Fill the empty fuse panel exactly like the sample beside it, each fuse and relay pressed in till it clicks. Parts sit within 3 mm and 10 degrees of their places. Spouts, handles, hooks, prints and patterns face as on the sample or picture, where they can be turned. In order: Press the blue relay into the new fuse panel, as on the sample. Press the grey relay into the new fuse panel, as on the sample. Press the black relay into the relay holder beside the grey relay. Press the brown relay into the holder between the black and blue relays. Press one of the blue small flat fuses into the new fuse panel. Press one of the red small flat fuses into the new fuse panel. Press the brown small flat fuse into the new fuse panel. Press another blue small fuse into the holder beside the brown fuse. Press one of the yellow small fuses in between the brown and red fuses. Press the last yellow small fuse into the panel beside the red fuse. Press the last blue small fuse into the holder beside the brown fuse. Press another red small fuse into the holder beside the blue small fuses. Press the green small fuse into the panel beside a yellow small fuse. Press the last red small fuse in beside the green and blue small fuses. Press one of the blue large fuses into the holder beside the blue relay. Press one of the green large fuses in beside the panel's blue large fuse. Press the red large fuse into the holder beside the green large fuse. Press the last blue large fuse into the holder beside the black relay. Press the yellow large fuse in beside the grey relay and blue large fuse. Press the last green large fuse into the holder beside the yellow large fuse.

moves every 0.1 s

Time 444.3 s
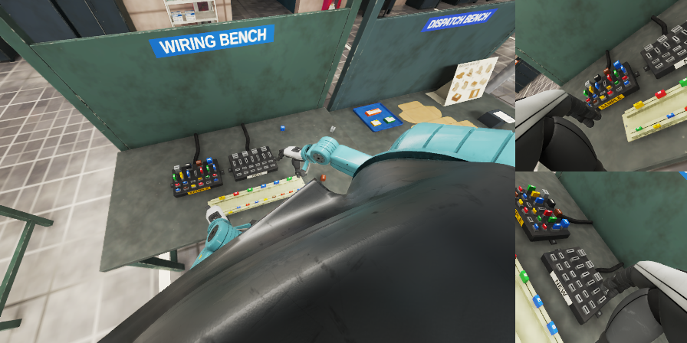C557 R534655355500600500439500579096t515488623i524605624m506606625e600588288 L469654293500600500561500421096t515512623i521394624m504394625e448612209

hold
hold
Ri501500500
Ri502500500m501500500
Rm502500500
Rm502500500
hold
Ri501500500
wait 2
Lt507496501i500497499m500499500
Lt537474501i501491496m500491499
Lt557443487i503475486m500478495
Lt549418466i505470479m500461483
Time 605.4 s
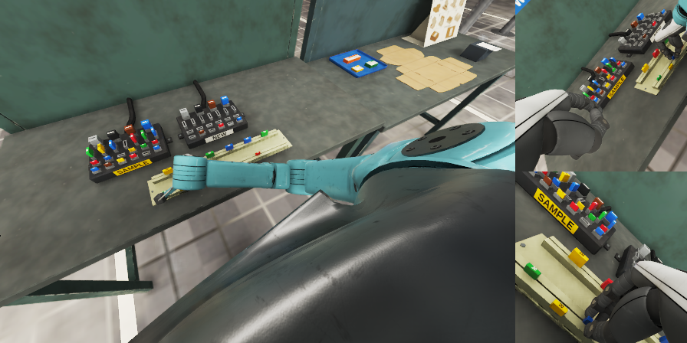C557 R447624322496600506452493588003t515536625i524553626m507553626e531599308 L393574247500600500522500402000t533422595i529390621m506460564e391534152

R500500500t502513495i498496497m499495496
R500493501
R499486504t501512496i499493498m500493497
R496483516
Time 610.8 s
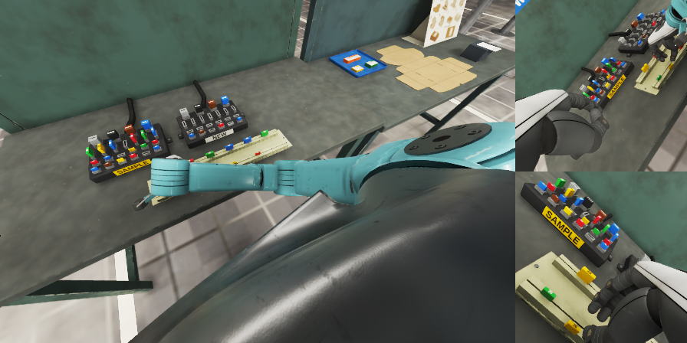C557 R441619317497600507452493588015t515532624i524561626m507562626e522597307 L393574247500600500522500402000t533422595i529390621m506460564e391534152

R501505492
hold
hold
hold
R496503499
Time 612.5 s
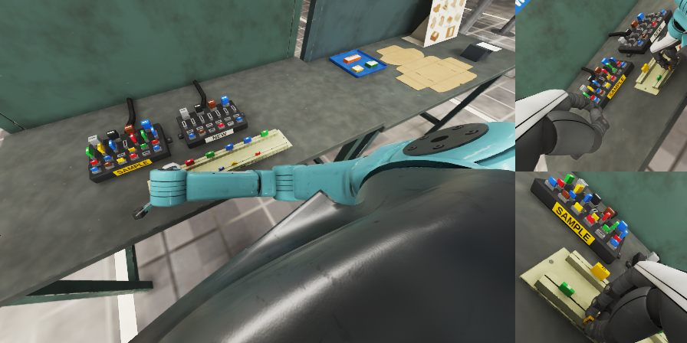C557 R439624314497600506452493588001t515538624i524553626m506554625e521599304 L393574247500600500522500402000t533422595i529390621m506460564e391534152

R502486506i499493498m500494498
R505483520t501513496i499492498
R508484534
R511487545
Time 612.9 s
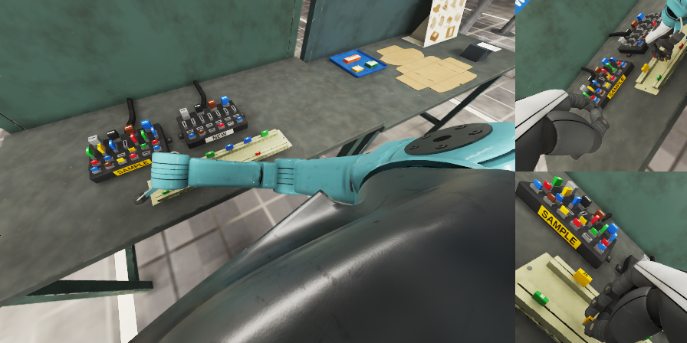C557 R441619319497600506452493588001t515538624i524553626m506554625e523596308 L393574247500600500522500402000t533422595i529390621m506460564e391534152

R512488550e516488525
R513490552
R513492552
R513494552
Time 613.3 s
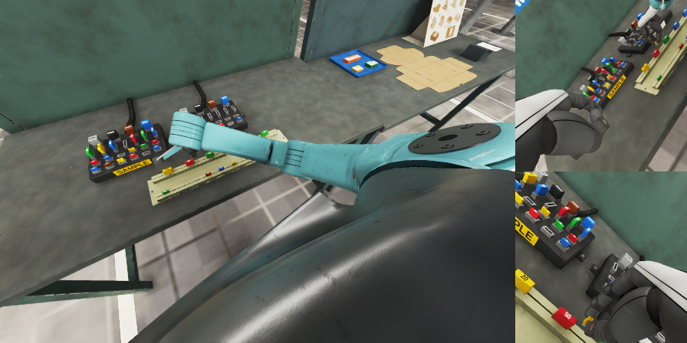C557 R446614344497600506452493588001t515538624i524552626m506554625e529591318 L393574247500600500522500402000t533422595i529390621m506460564e391534152

R513495552
R513497552
R512498551501500501500
R511501545
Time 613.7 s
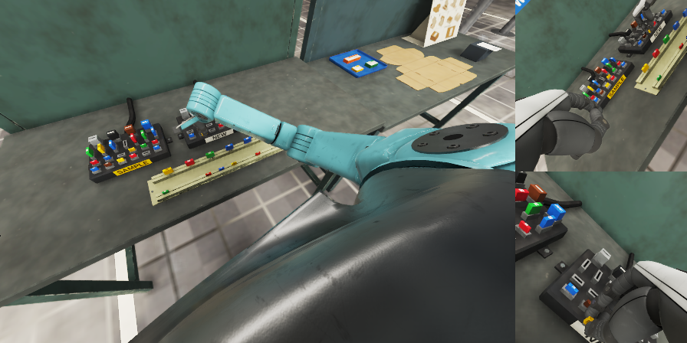C557 R452612366497600506452493588001t515538624i524552626m506554625e533586325 L393574247500600500522500402000t533422595i529390621m506460564e391534152

R509504536
R506509522
R502511509
R501508502e502500501
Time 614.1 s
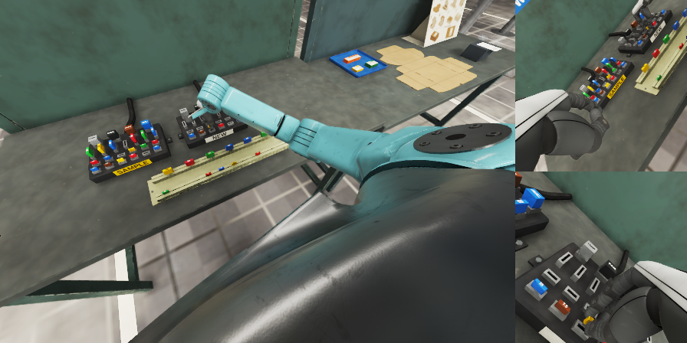C557 R454615377496600506452493588001t515538624i524552626m506554625e535584326 L393574247500600500522500402000t533422595i529390621m506460564e391534152

hold
hold
hold
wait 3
R500500499
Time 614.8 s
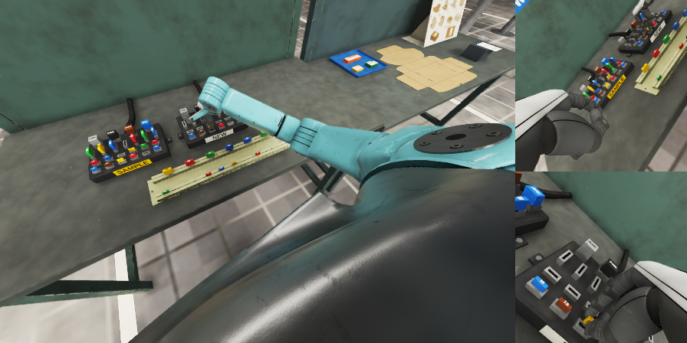C557 R454616377496600507452492588001t515538624i524552626m506554625e535584327 L393574247500600500522500402000t533422595i529390621m506460564e391534152

Rt502514495
hold
hold
R499500501500503499500
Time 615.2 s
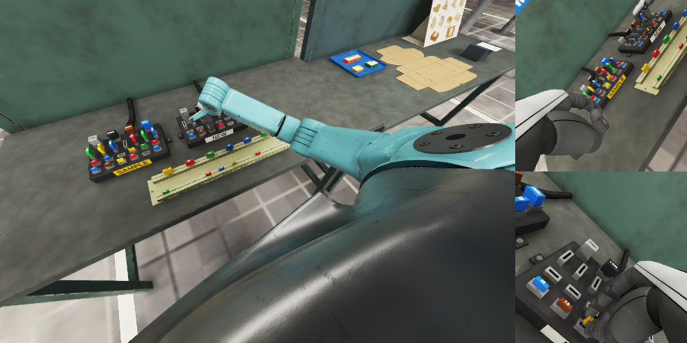C557 R454616377497600507453492588001t515538624i524553626m506554625e535584327 L393574247500600500522500402000t533422595i529390621m506460564e391534152

R499500501501505498500
R499502500
R499504500
R500505500
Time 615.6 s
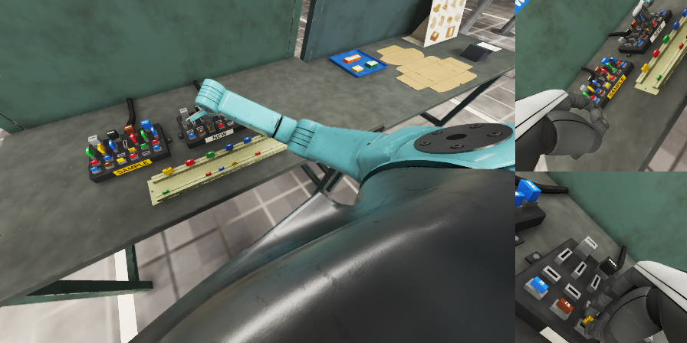C557 R454617377498600508456492590001t515538624i524553626m506554625e533584326 L393574247500600500522500402000t533422595i529390621m506460564e391534152

R501505500
R501504499
hold
hold
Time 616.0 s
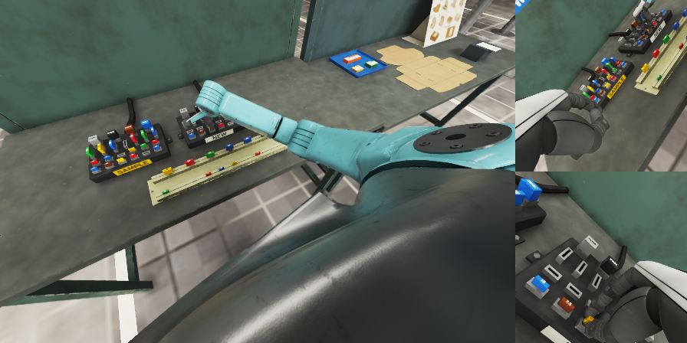C557 R454617377498600508456492590000t515538624i524553626m506554625e534585326 L393574247500600500522500402000t533422595i529390621m506460564e391534152

R501503500t503517494i497491496m499493496
R501504500t504526488i496486493m499488493
R502508500t505532484i495484492m499485492
R502511500t505533483i495483492
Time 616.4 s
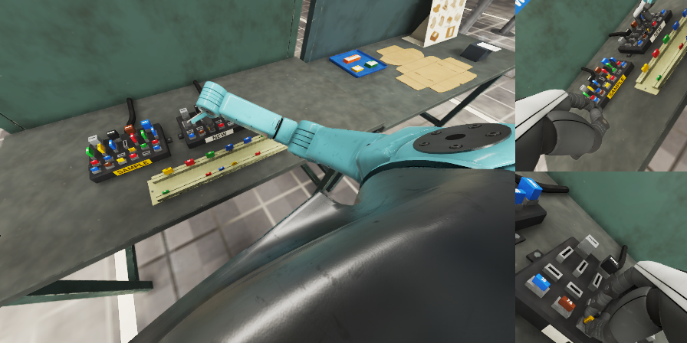C557 R454618377498600508456492589000t515539624i526552625m503552624e534585326 L393574247500600500522500402000t533422595i529390621m506460564e391534152

R502514499t505532484m500485492
R502515499i493480491m503491495
R503514500t504528486i495478489
Rt502528486i495480491m501490494
